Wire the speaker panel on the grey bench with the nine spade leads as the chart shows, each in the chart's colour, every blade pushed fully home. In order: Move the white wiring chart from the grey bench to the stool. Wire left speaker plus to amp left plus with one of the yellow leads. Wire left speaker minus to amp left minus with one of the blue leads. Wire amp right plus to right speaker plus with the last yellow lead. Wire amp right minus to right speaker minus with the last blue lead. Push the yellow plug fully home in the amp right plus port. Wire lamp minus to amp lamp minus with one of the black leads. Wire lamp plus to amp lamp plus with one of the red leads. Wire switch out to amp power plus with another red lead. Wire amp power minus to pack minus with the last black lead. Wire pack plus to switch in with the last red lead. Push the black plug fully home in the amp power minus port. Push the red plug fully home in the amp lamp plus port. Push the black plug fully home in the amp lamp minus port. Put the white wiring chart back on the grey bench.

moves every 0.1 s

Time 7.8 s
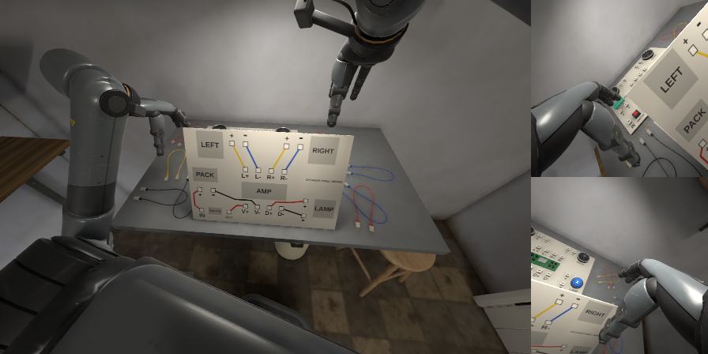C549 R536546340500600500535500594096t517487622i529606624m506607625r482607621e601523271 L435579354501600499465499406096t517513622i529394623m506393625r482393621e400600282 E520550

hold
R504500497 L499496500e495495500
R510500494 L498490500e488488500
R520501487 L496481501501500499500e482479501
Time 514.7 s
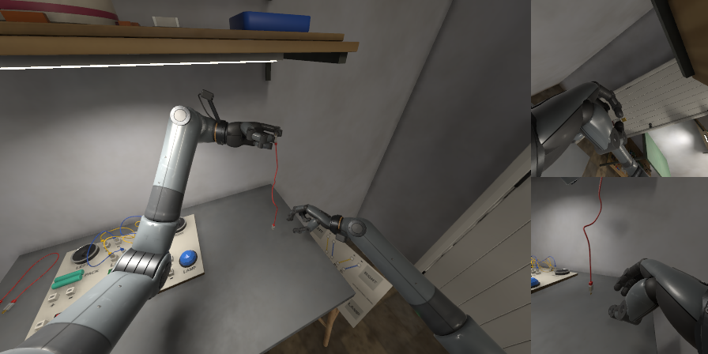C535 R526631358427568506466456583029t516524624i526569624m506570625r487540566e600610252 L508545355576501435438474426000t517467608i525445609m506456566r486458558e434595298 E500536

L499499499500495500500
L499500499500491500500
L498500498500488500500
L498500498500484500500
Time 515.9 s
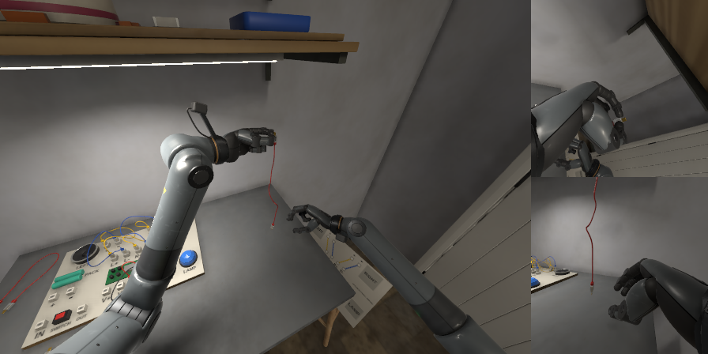C535 R526630358427568506466456583029t516524624i526569624m506570624r487540566e600610252 L507545356600500500500474404000t517467608i525445608m506456566r486458558e430611283 E500536

L501500498500486500500
L501500499500490500500
L500500500500493500500
L500500500
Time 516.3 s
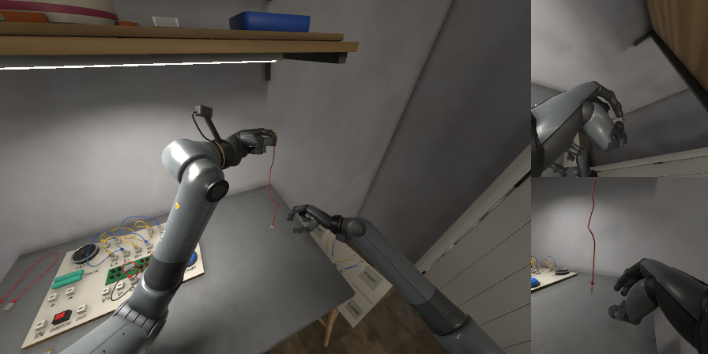C535 R526631358427568506466456583029t516524624i526569624m506570625r487540566e600610252 L507545356598500517517474405000t517467608i525445608m506456566r486458558e433613281 E500536

hold
hold
hold
hold
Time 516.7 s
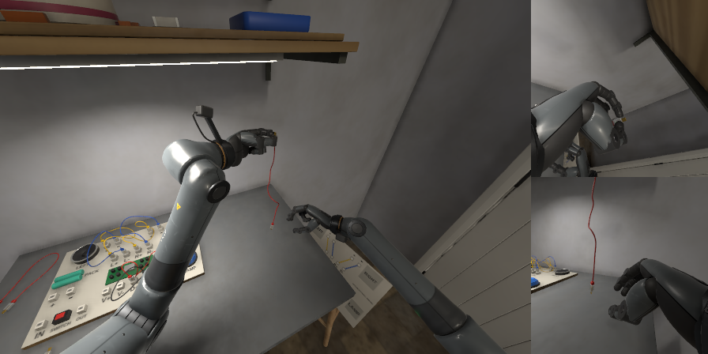C535 R526631358427568506466456583029t516524624i526569624m506570624r487540566e600610252 L507545356598500517517474405000t517467608i525445608m506456566r486458558e433614280 E500536

hold
R499500499499503500500
R498500499497506499500
R497500498494511498500
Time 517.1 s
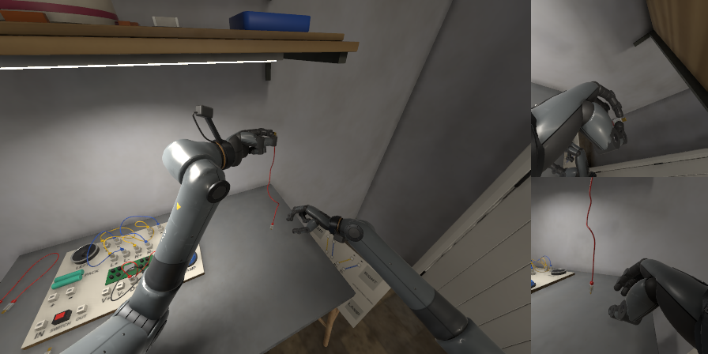C535 R526631358428569508471459587029t516524624i526569624m506570624r487540566e600610250 L507545356598500517517474405000t517467608i525445608m506456566r486458558e433614280 E500536

R495499496491515498500
R493499495489519498500e474524480
R492499495488523498500e457533479
R492499496487525497500
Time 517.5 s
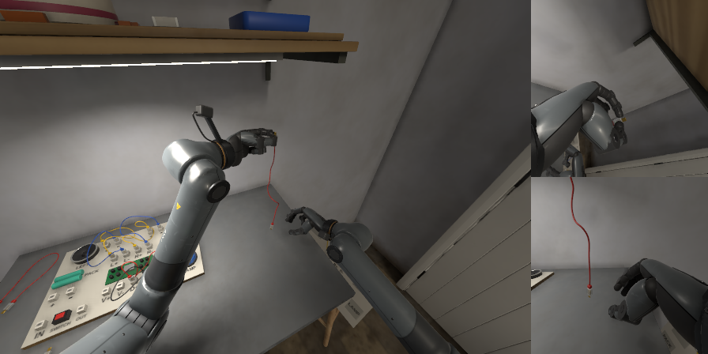C535 R523631356433572515493473596029t516524624i526569624m506570624r487540566e591619243 L507545356599500517517474405000t517467608i525445608m506456566r486458558e433613281 E500536

R492498496487525497500
R493498496487525497500
R493500496486525497500 L500500500
R492500496486525496500e470506510
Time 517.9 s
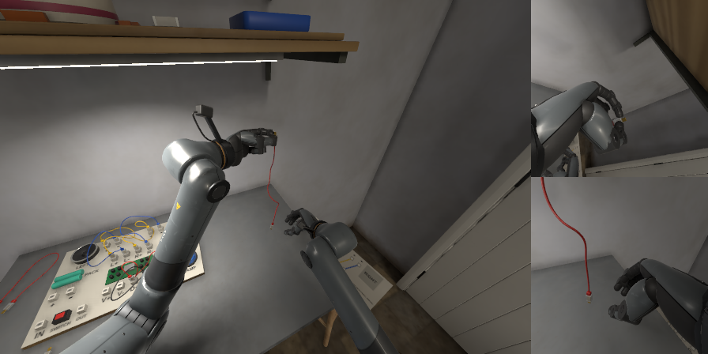C535 R521630354444580524533495594029t516524624i526569624m506570624r487540566e570627241 L507545356598500517517474405000t517467608i525445608m506456566r486458558e433613281 E500536

R491499496487524496500e487500519
R491499497488521497500e491498524
R489499498489518498500e490497526
R485499500492514498500e493495527
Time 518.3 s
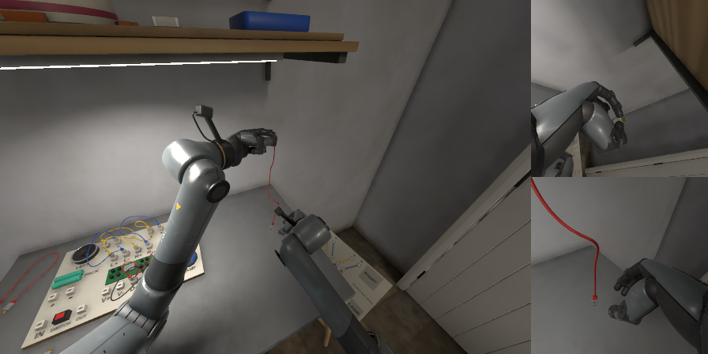C535 R516630353455585526560508580029t516524624i526569624m506570625r487540566e565627249 L507545356598500517517474405000t517467608i525445608m506456566r486458558e433614280 E500536

R482498501495509498500e497494526
R481498502497504499500e500493523
R483498502498501499500e498495517
R487498502e498496512
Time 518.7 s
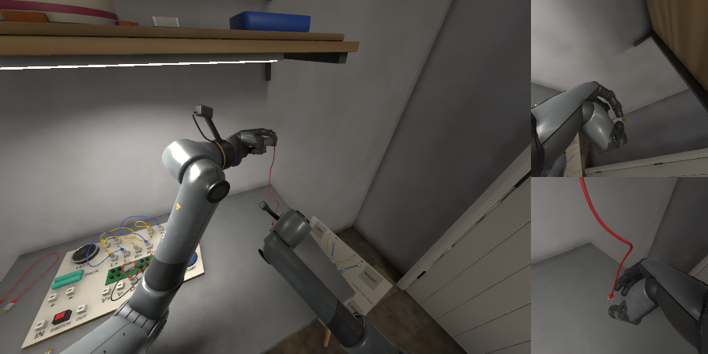C535 R509629354458587525565510576029t516524624i526569624m506570625r487540566e564624259 L507545356598500517517474405000t517467608i525445608m506456566r486458558e433613280 E500536

R491499501e501497509
R496499501e503498505
hold
hold
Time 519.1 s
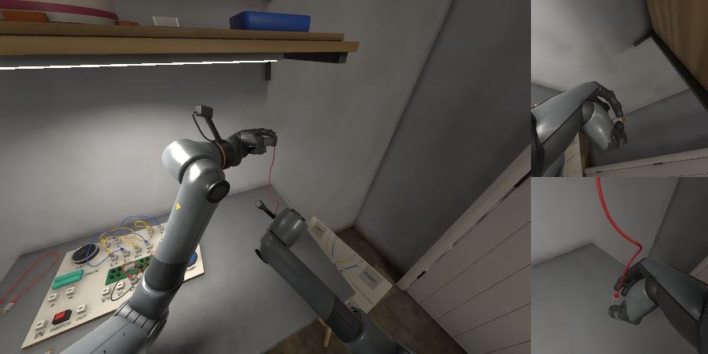C535 R507629355458587525565510576029t516524624i526569624m506570625r487540566e565623261 L507545356598500517517474405000t517467608i525445608m506456566r486458558e433613280 E500536

hold
hold
Rt500506500i500496500m500495500
hold
Rt500506500i500496500m500495500
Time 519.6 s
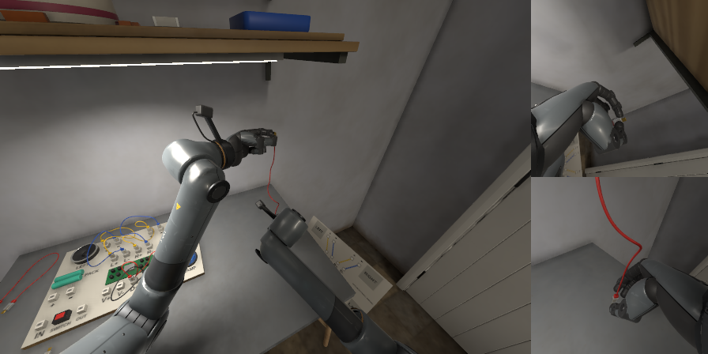C535 R508629355458587525564510576020t516529624i525566624m506565625r487540566e565623261 L507545356599500517517474405000t517467608i525445608m506456566r486458558e433613280 E500536

Rt500505500i500496500m500495500
Rt500505500i500496500m500495500
Rt500505500i500496500m500495500 Lt502495498i500502500
Rt500505500i500496500m500495500
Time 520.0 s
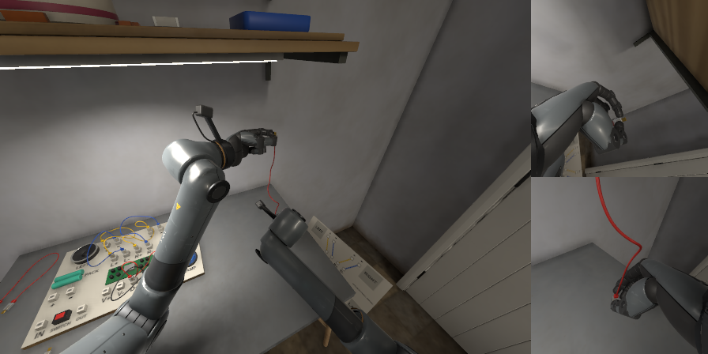C535 R508629355458587525564510576009t517535624i525561624m506559625r487540566e565623261 L507545356598500517517474405000t517467608i525445609m506456566r486458558e433613281 E500536

Rt500505500i500496500m500495500
Rt500505500i500495500m500495500
Rt500505500i500495500m500495500
Rt501505498i500498499m500498499
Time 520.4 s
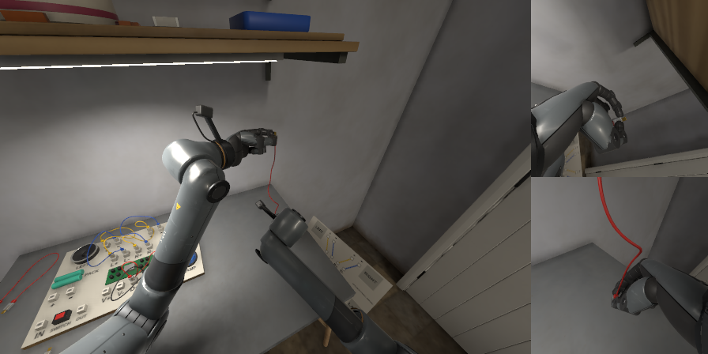C535 R508629355458587525564510576001t516539624i524558625m506553625r487540566e565623261 L507545356598500517517474405000t517467608i525444610m506456566r486458558e433613281 E500536

Rt502515494i499493497m500495497r500500498
Rt504525488i499488495m500491494r500500497
Rt504525488i499485494m500490494
Ri499484494r500500497
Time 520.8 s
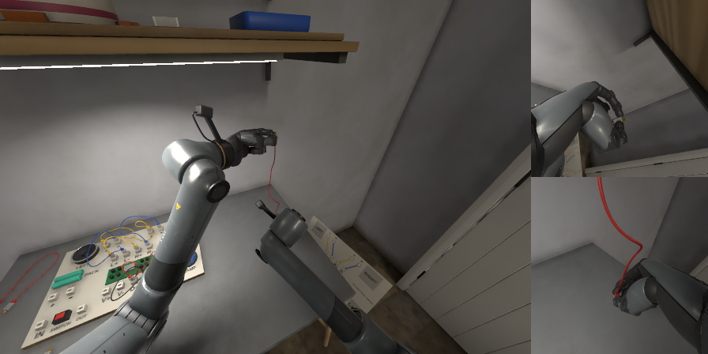C535 R508629355458587525564510576000t516543622i525559625m506550622r487540564e565623261 L507545356598500517517474405000t517467608i525444610m506456566r486458558e433613281 E500536

Rr500500497
Rr500500497
Ri499483493r500500497
Lt501497498i500503498
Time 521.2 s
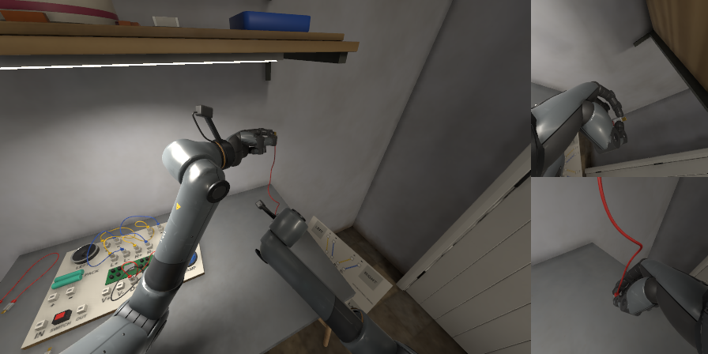C535 R508629355458587525564510576000t516543622i525559625m506550622r487540560e565623261 L507545356598500517517474405000t517467608i525444610m506456566r486458558e433613281 E500536

Rt505522490r500501497
R500502500
R500504500
R500506499r500501499
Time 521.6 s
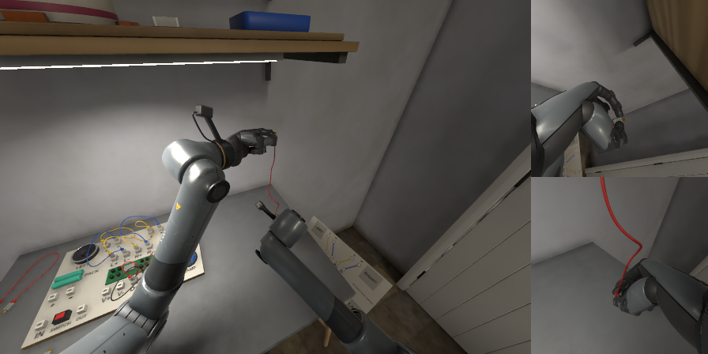C535 R508630355458587525564510576000t516543622i525559625m506549622r487541557e565623261 L507545356598500517517474405000t517467607i525445609m506456566r486458558e433613281 E500536

R500507500
R500508500
R500508500
R500508500
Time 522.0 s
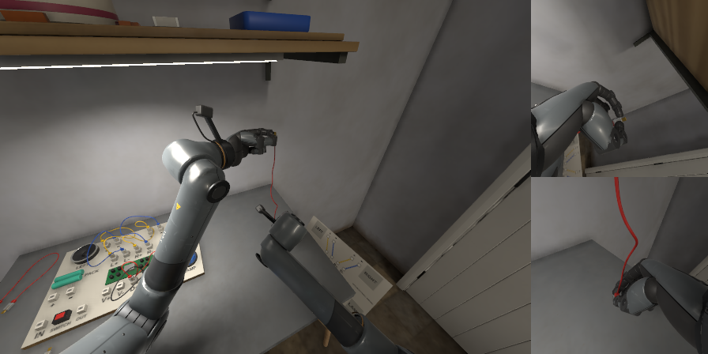C535 R508633355458587524564510576000t516543622i525559625m506549622r487542557e565624260 L507545356598500517517474405000t517467607i525445609m506456566r486458558e433613281 E500536

R500506500
R500505500
hold
hold
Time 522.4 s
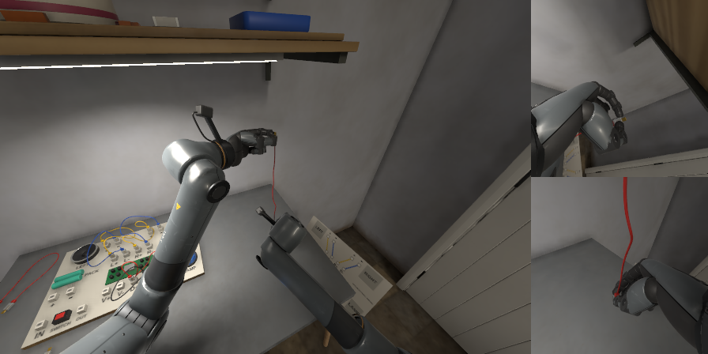C535 R507635355458587525564510576000t516543622i525559625m506549622r487542557e565624259 L507545356598500517517474405000t517467607i525445609m506456566r486458558e433613281 E500536

hold
R502498500 L499501500502501502500
R504495500500500499500 L497504500505503504500
R506491500500500497500 L494507500509506507500
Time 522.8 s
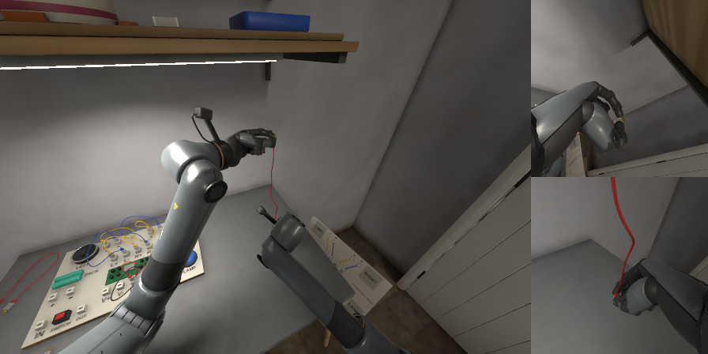C535 R509634355459588524565509576000t516543622i525559625m506549622r487542557e565624259 L506546356599504514515479403000t517467607i525445609m506456566r486458558e432613280 E500536

R508486500501500496500 L492510499512508510500
R510482500501500495500 L490512499516510513500
R511481500501499494500 L489514499518512515500
R512480500500499493500e507494511 L489515500519513516500
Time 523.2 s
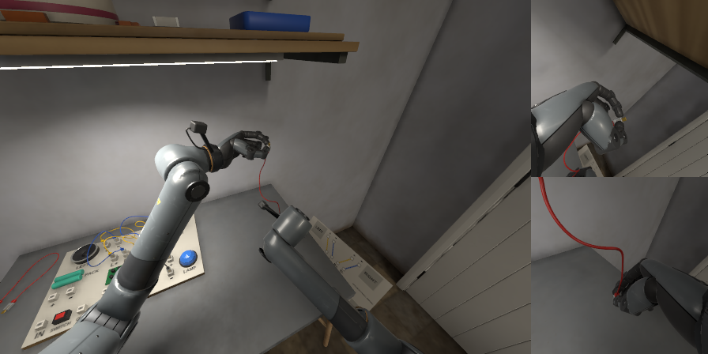C535 R513628355465590526565504576000t516543622i525559625m506549622r487542557e567623261 L503552355598519503503502400000t517467607i525445609m506456566r486458558e420611278 E500536

R513480500500499493500e507494512 L489515500519513516500
R513480500500500494500e505494511 L490514499519513516500
R512480499500500494500 L490514499519512516500
R512480499501499494500t506522490i499482492r500501500 L490514498519512516500e483488500
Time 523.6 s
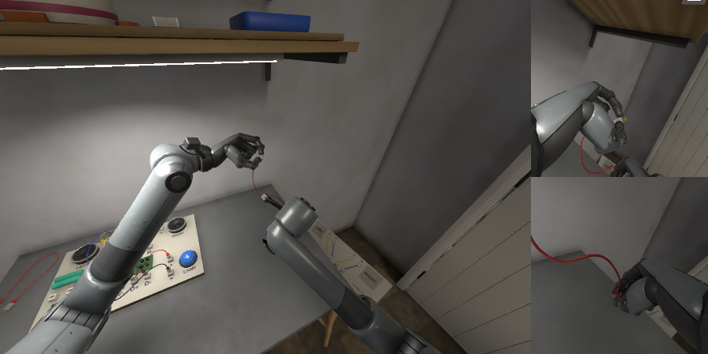C535 R519618354474593526564497577000t516543622i525559625m506549622r487542557e569620266 L498560354589544493478531407000t517467607i525445609m506456566r486458558e408605278 E500536

R512481500501499494500 L490515498518513516500
R513480500500500493500 L490515498518513516500
R513480500500500493500 L490515498519513516500
R512480500500499493500 L491515498519513516500
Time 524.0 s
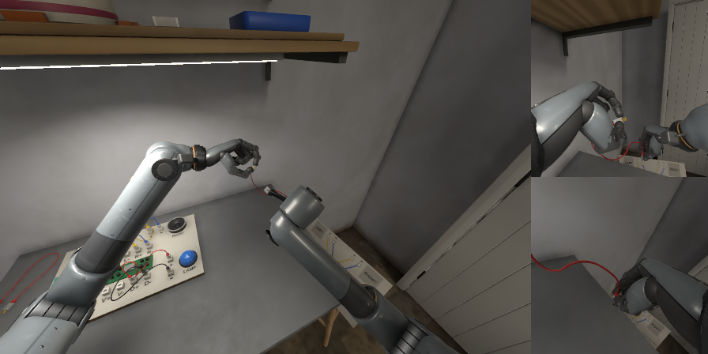C535 R525610354483595526563490577000t516543622i525558625m506549622r486543557e571618270 L493567353575566493452546425000t517467607i525445609m506456566r486458558e403600278 E500536

R511479500500499494500 L491515498519513516500
R508474500501499493500 L492516497519513516500
R505471500501500492500 L493517497517512515500
R500466500501500491500e489487523 L496520497513509514500
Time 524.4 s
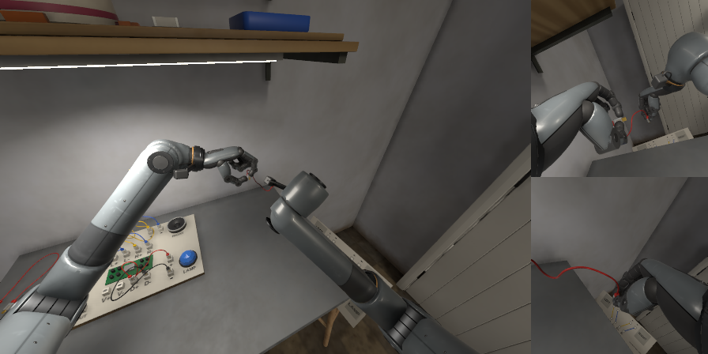C535 R528600355492596527561483578000t516543622i525558625m506549622r486543557e571614277 L489574353560580499432550447000t517467607i525445609m506456566r486458558e400597279 E500536

R496461501501499490500e457498514 L499525497510506512500
R494457500501499489500e430504506 L504530496505502510500
R493456498500499489500e429497505 L509536495500499508500
R492455499501499488500e441487509 L513540496496496506500
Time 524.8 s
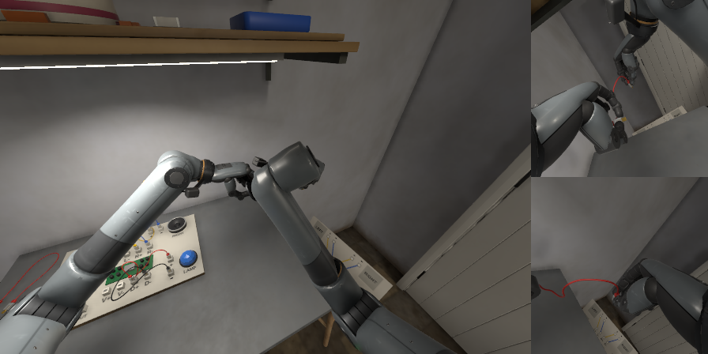C535 R527579355508596527555473579000t516543622i525558625m506549622r486543557e548612282 L491590351546589503422542454000t517467607i525445609m506456566r486458558e399597278 E500536

R493456500501499488500e455480512 L516543496494495505500
R495460500501500490500e466479512 L518544496494494505500
R496466500501500492500e476481510 L517542497494494505500
R496475500501499493500e485486508 L515539496494494505500
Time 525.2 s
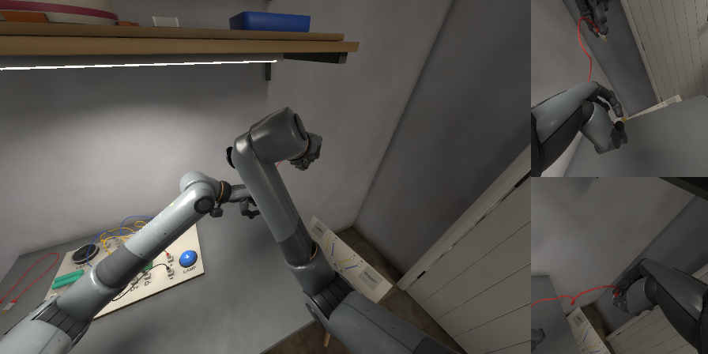C535 R524563355521594528550465579000t516543622i525558625m506549622r486543557e532603287 L498608349539592498424531443000t517467607i525445609m506456566r486458558e402602276 E500536

R497483500501499495500e491491505 L512533497495495504500
R499492500 L509524498497497503500
R500497500 L506515498498498502500
L503508499
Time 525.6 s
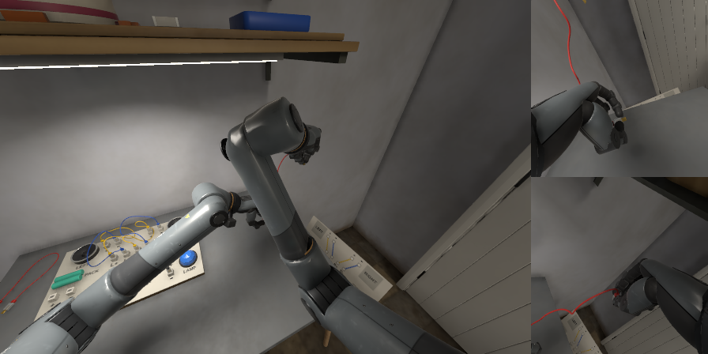C535 R524560355524593529549463579000t516543622i525558625m506549622r486543557e530601289 L501618348536593496425525439000t517467607i525445609m506456566r486458558e405605275 E500536

hold
L500500499
hold
L500500500
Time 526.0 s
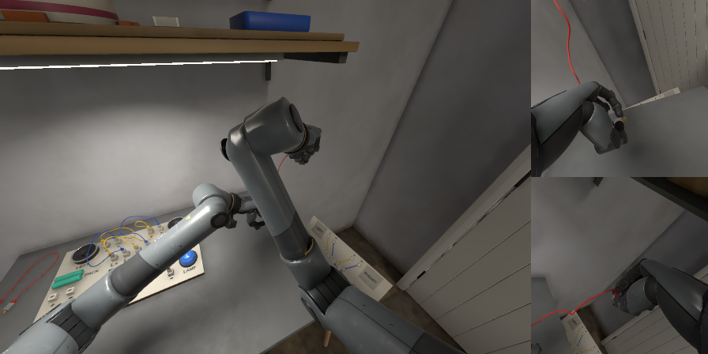C535 R524560355524593529549463579000t516543622i525558625m506549622r486543557e530601289 L501618348536593496425526439000t517467607i525445609m506456566r486458558e405605275 E500536

Lt500496499
Rt506521491i498482492 Lt500499502i500499503m500501502
Lt499510511i501483514m500501519r500501502
Lt497529516i503462517m500481548r500501504
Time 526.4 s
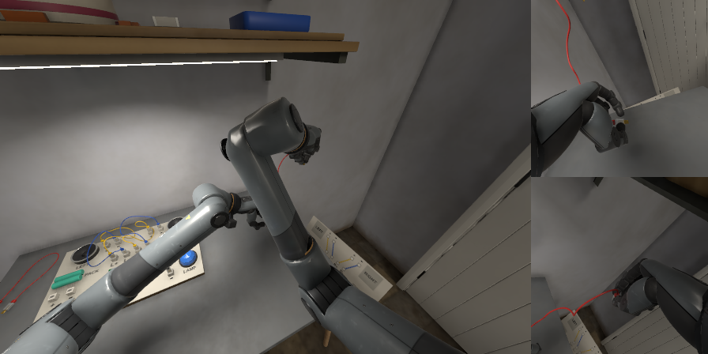C535 R524560355524593529549463579000t516542623i525558624m506549622r486543557e530601289 L501618348536593496425526439009t516472615i525434620m506458578r487458559e405605275 E500536

Lt500540512i504455509m500448554r500501505
Lt501534503i503469500m500442537r500501506
Lt502518498m500460511r500501505
Lt501508498i500495499m500481500r500501504
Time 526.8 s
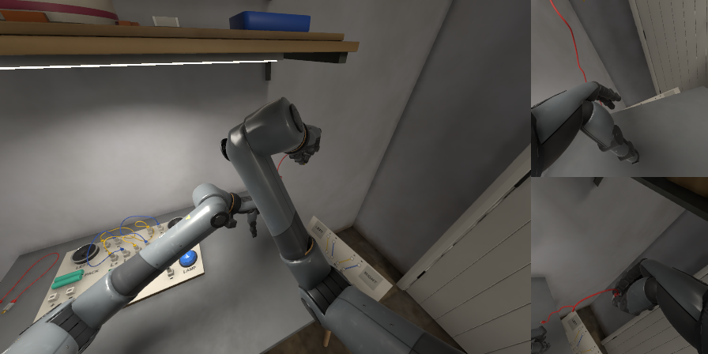C535 R524560355524593529549463579000t516542623i524558624m506549622r486543557e530601289 L501618348536593496425526439096t517510623i529395624m506401626r487460566e405605275 E500536

Lm500490499
Lm500494499
hold
hold
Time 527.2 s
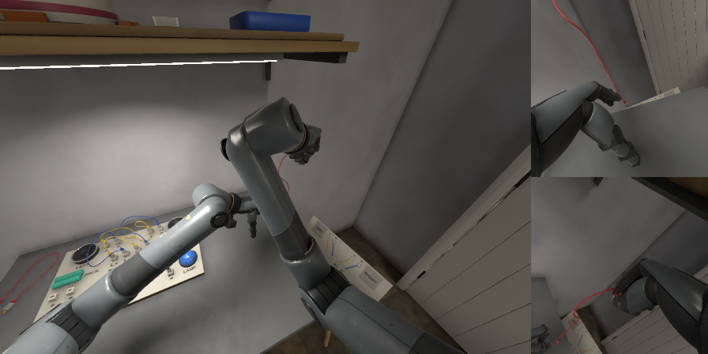C535 R524560355524593529549463579000t516542623i524558624m506549622r486543557e530601289 L501618348536593496425526439096t517513622i529395624m506393624r487460567e405605275 E500536

hold
hold
hold
hold
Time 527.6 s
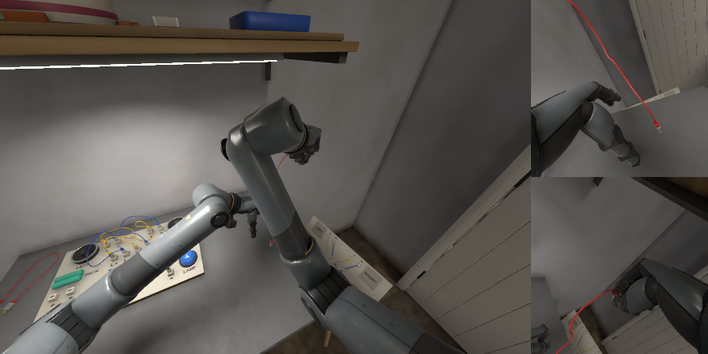C535 R524560355524593529549463579000t516542623i524558624m506549622r486543557e530601289 L501618348536593496425526439096t517513622i529395624m506393624r487460567e405605275 E500536

L499502499500497499500
L497503499500493497500
L495505498501488494500
L493508497501484492500
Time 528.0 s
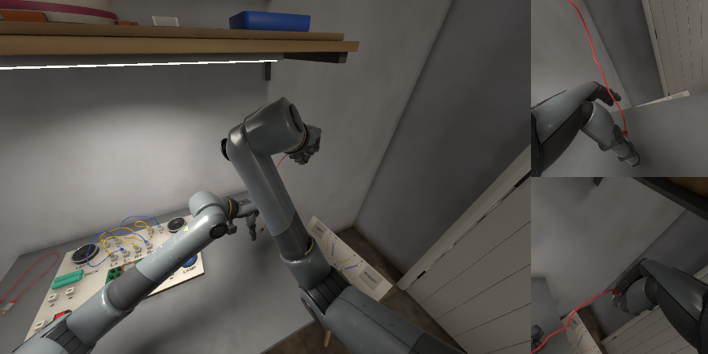C535 R524560355524593529549463579000t516542623i524558624m506549622r486543557e530601289 L500620348542591501436530429096t517513622i529395624m506393624r487460567e405609269 E500536

L491511496501480490500
L490513496502477488500
L490514495502475488500
L491514495502475488500
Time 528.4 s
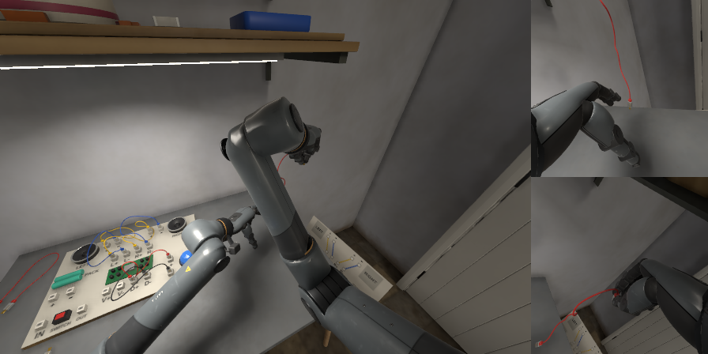C535 R524560355524593529549463579000t516542623i524558624m506549622r486543557e530601289 L496624347554582519470540414096t517513622i529395624m506393624r487460567e412621249 E500536

L491514495502475488500
L491514495502475488500e556517444
L493513496501477489500e549508454
L495511496501481491500e539502466
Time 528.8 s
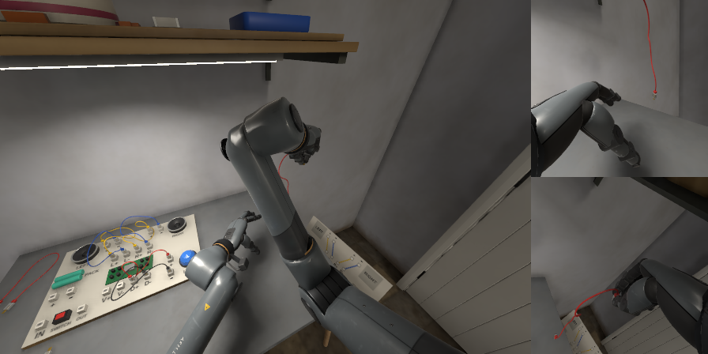C535 R524560355524593529549463579000t516542623i524558624m506549622r486543557e530601289 L493629347557573538505544410096t517513622i529395624m506393624r487460567e432628227 E500536

L497508497501486494500e529500477
L498506499501491496500e521499485
Ri498481492 L499503500501496498500e511499493
hold
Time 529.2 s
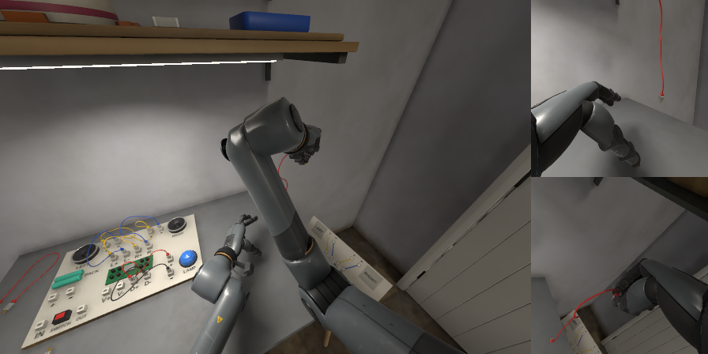C535 R524560355524593529549463579000t516542623i524558624m506549622r486543557e530601289 L491631346555568548521544413096t517513622i529395624m506393624r487460567e441628220 E500536

hold
hold
hold
hold
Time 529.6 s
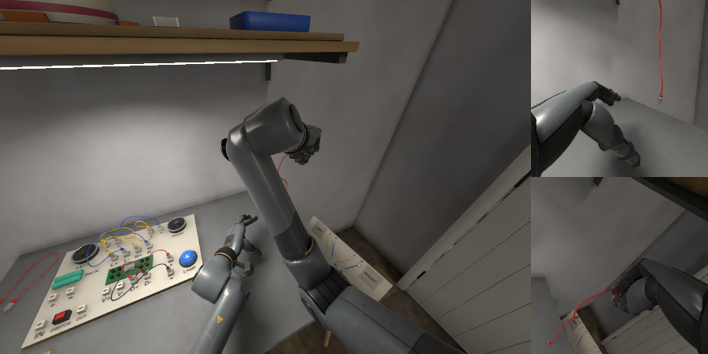C535 R524560355524593529549463579000t516542623i524558625m506549621r486543557e530601289 L491631346555568548521544413096t517513622i529395624m506393624r487460567e441628220 E500536

hold
hold
hold
hold
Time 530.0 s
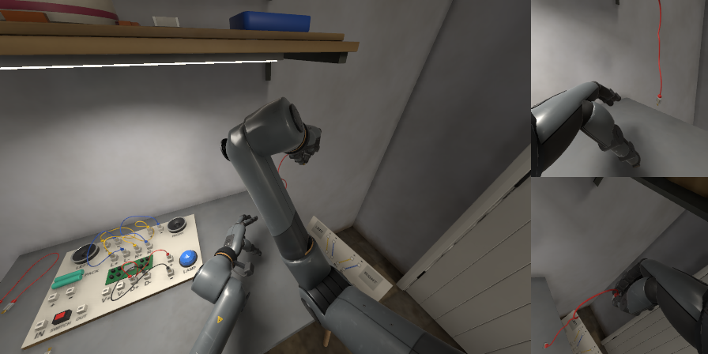C535 R524560355524593529549463579000t516542623i524558625m506549621r486543557e530601289 L491631346555568548521544413096t517513622i529395624m506393624r487460567e441628220 E500536

hold
hold
hold
hold
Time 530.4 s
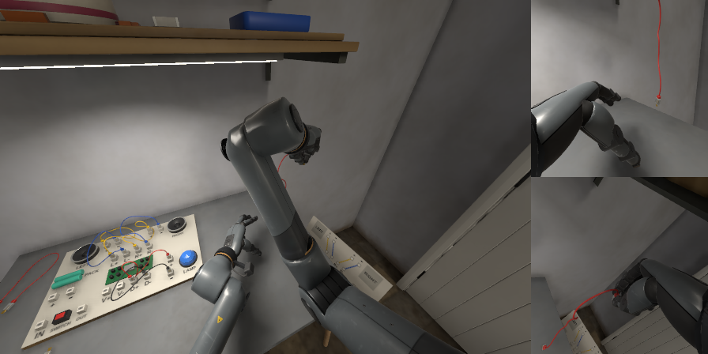C535 R524560355524593529549463579000t516542623i524558625m506549621r486543557e530601289 L491631346555568548521544413096t517513622i529395624m506393624r487460567e441628220 E500536

hold
hold
hold
hold
